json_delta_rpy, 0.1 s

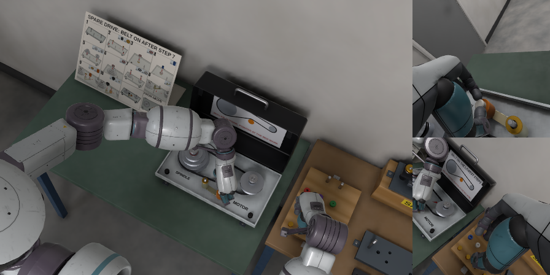R 523 -542 1125, 0 0 -100, 94 34 0, 34, tips 21 30 153, 34 85 155, 9 85 154. L 590 -263 868, 0 0 -100, 70 71 0, 4, tips 24 -39 132, 27 -73 135, 9 -54 88. Base. Camera -102 -485 2537, 45 20 -87, 48 -88 5

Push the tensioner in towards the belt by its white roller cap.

{"left": {"position": {"x": 0.0, "y": 0.0, "z": 1.7}, "grip": 0.00, "middle": {"middle_x": 0.0, "middle_y": -0.2, "middle_z": -1.2}}}
